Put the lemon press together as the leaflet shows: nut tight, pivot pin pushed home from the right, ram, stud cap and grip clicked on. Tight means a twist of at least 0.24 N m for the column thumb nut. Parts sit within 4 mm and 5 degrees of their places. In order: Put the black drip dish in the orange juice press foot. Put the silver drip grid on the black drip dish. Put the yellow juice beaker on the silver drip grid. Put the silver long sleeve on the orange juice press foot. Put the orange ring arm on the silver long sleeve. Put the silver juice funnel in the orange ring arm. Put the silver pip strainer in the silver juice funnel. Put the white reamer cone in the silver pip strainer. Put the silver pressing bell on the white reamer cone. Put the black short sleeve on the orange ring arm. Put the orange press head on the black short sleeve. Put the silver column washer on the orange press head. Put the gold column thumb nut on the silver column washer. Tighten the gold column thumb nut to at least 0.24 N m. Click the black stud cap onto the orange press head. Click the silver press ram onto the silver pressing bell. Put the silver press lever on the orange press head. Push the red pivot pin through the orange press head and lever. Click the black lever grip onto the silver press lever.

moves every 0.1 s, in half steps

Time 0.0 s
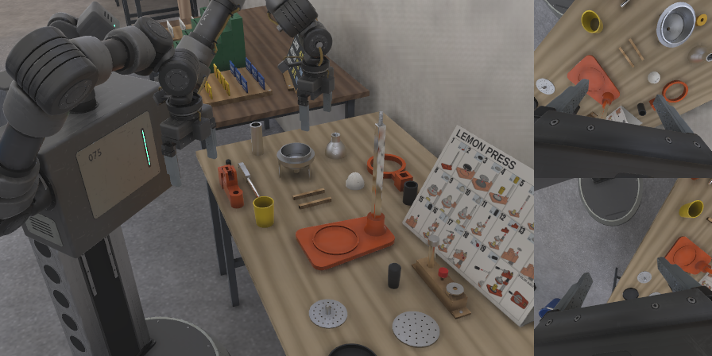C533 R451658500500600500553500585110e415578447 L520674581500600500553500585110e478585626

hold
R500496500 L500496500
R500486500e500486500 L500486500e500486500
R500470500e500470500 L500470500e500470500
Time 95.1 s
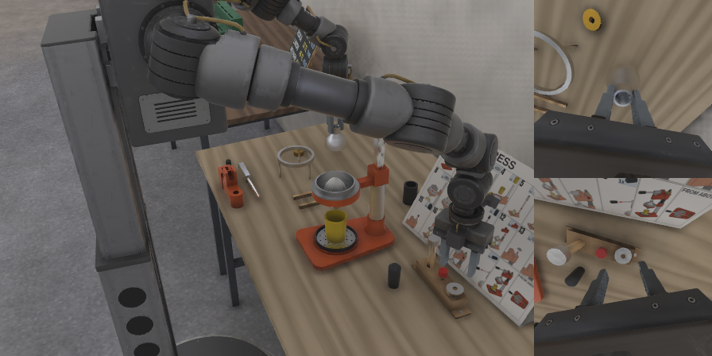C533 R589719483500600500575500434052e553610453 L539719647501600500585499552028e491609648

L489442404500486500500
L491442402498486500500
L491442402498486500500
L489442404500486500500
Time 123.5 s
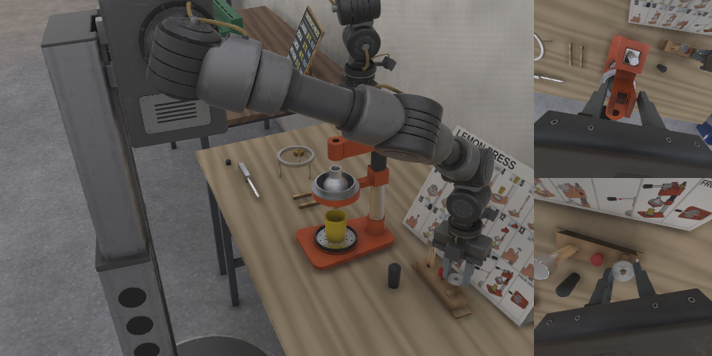C533 R589727483500600500575500434034e550616458 L542663544500600500533500406050e525562594

R493460516500506500500 L498468500
R486434525500508500500 L498450498
R481414532500510500500 L495436509500496500500
R480404536500512502500 L491432528500492500500
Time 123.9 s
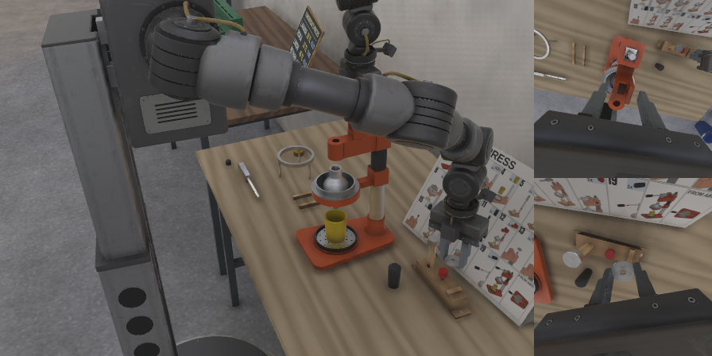C533 R587715488501600500571500430034e554607453 L542653544500600500534500406050e523555596

R478404538500514502500 L483440554500486500507
R479402540500514500500 L478454581500478500500e467460579
R479402540498512500500 L473470598498472500500e460472594
R479402540498512502500 L471482601500470502500e458484595
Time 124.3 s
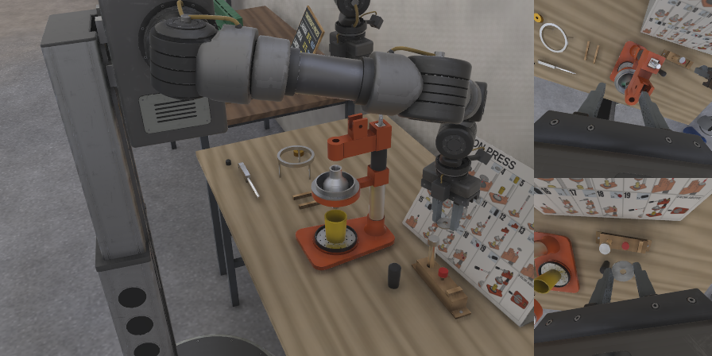C533 R583695496501600500564500423034e556594450 L538643559501600499548499412057e516547611

R479404540500512502500 L472498594500472502500e460500586
R480402538500512500500e506434513 L473516590500472502500e463512580
R480402538500514500500e506420521 L474538584500470500500
R478402538500514502500e501410526 L475556579500470500500
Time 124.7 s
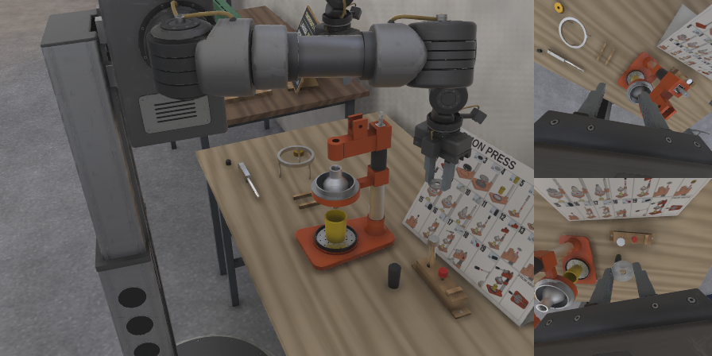C533 R578674504501600500557500418034e558580453 L532646578500600499565499424057e509549629

R479406540500512502500e496414533 L477570579500472500500
R479410544500512500500e491412538 L479576577502472500500
R474422547498512500500e489430539 L479580575502470500500
R471434554500512500500e488446545 L479578575500470500500
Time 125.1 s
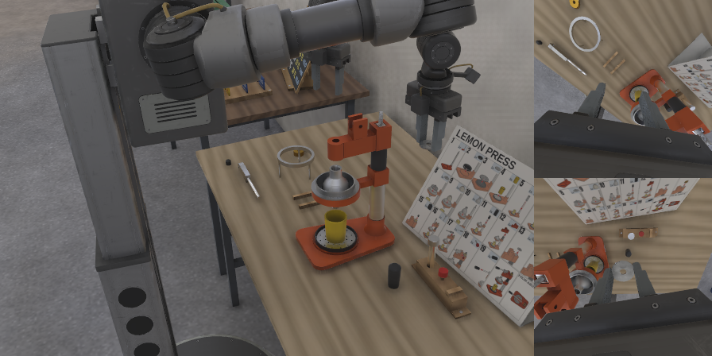C533 R574655514501600500549500413034e556563460 L528661595501600500580499440057e503561641

R466456561500512502500e485458555 L477578575500472500500
R464470569500512500500e484470562 L479578575500472500500
R459488578500514500500e486492570 L479580575500472500500e454568549
R456504587500514500500 L477578577500470500500e448574548
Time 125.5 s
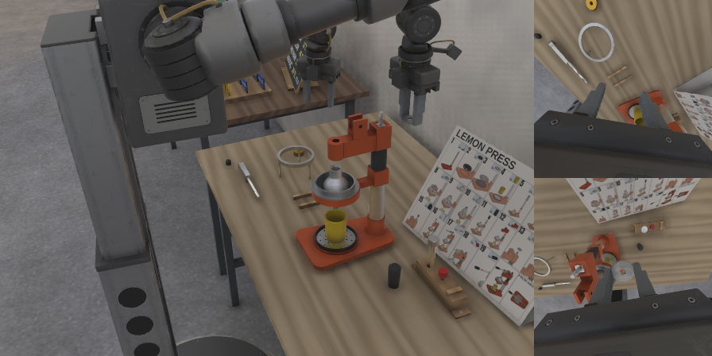C533 R566649528500600500541500409034e553557472 L523678610500600499590500457057e494574652

R455514589500512500500 L479576575500470500500
R454518585500510500500 L479578575500472500500
R462516570502508500500 L479576575502472500500
R474512547502506500500 L476578573502470500500
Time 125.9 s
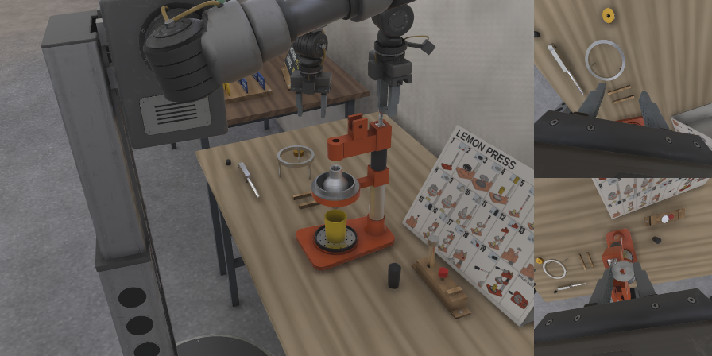C533 R557652545500600500534499406034e549561488 L518695627499600500597500477057e484587659

R486506525502504500500 L478578573502470498500e449558521
R495502509 L479578575500472498500e452556517
L479578575500472500500e465546508
L478578573500470500500e476542502
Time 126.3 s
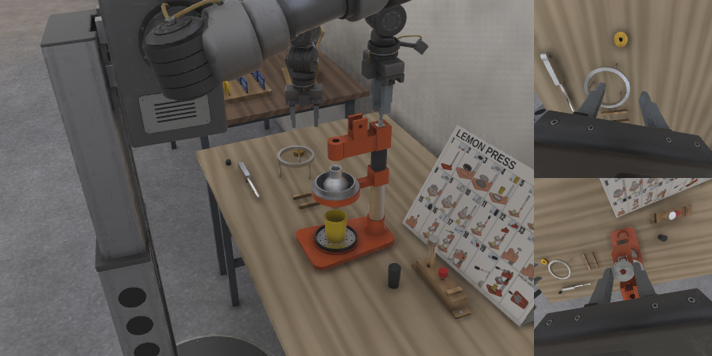C533 R555653549500600500532500405034e548562492 L514712642500600500600500499057e476598662

L480576571500472500500
L482572570502474500500
L484560558502478498500
L487542541502484498500
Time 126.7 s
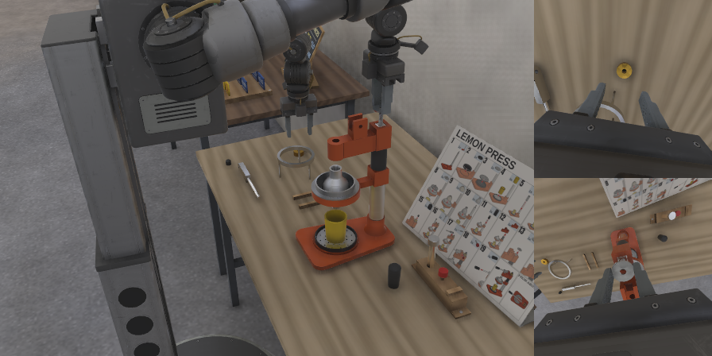C533 R555653549500600500532500405034e548562491 L510727657500600500598500518057e473607661

L492522522500490500500
L499508508500496500500
hold
hold
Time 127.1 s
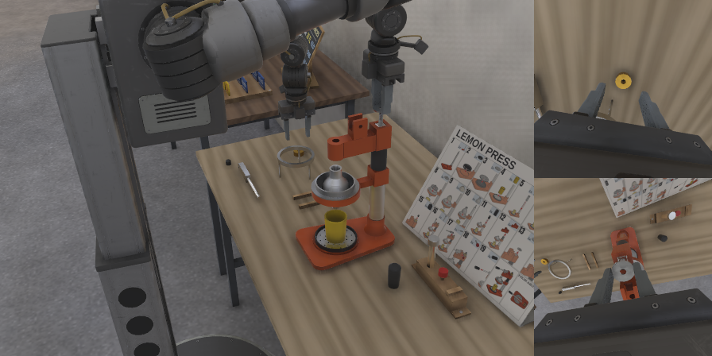C533 R555653549500600500532500405034e548562491 L509730660500600500598500522057e472610660

L500498498
hold
hold
R500498500
hold
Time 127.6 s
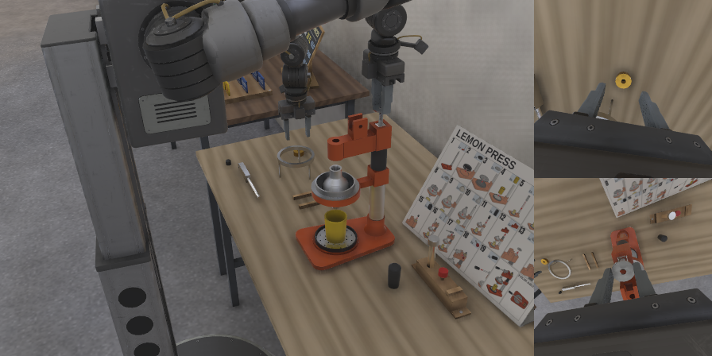C533 R555652549500600500532500405034e548562491 L509730659500600500598500522057e472610660

hold
hold
R500506500
R502510502498502502500
R502514500
